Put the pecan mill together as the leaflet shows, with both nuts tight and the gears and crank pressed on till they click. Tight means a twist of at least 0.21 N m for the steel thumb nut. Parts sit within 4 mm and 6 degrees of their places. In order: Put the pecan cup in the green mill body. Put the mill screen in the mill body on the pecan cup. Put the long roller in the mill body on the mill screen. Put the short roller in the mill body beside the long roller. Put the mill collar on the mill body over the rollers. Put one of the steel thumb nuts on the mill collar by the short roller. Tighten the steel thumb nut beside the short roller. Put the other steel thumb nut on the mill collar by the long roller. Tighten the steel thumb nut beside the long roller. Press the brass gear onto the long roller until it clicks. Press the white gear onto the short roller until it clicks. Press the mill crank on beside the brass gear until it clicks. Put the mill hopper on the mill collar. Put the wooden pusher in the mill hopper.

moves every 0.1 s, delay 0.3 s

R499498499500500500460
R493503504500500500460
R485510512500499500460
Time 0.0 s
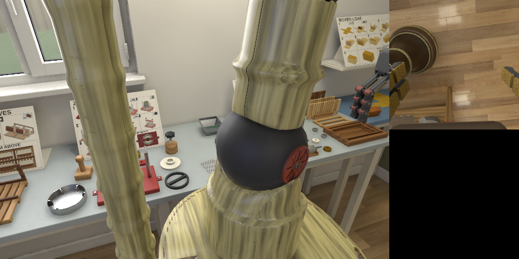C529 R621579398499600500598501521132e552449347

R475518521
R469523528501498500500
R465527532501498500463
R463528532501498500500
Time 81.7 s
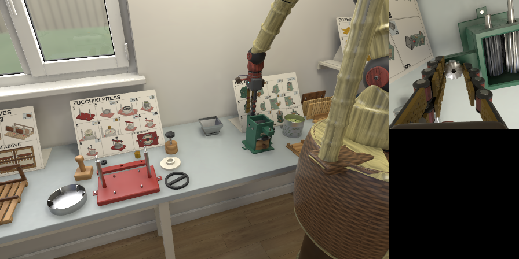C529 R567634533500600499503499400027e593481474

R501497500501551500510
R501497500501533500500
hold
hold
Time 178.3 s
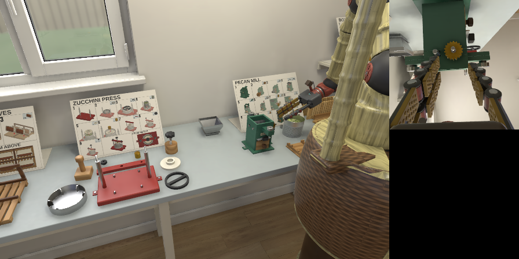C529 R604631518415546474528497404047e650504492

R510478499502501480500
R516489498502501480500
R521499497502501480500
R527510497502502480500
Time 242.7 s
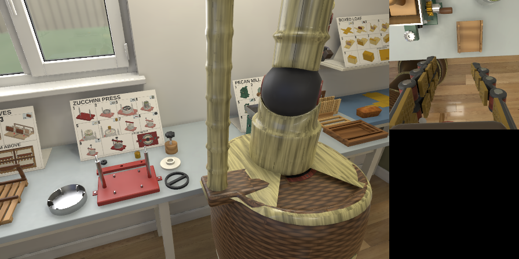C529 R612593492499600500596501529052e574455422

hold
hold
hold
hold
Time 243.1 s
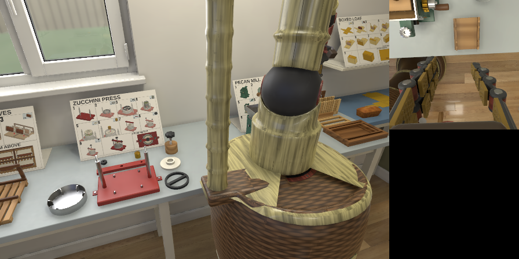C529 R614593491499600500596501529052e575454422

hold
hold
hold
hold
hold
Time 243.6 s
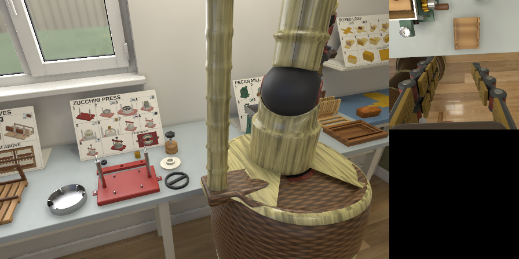C529 R614593491499600500596501529052e575454422

hold
hold
hold
hold
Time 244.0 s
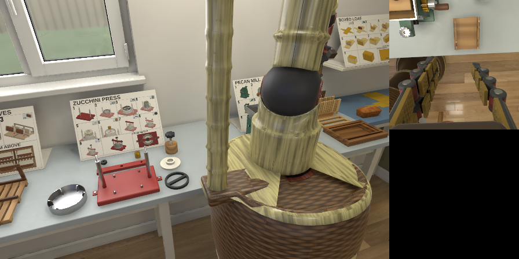C529 R614593491499600500596501529052e575454422

hold
hold
hold
hold
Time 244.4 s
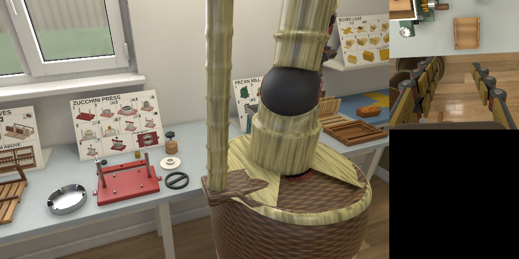C529 R614593491499600500596501529052e575454422

done
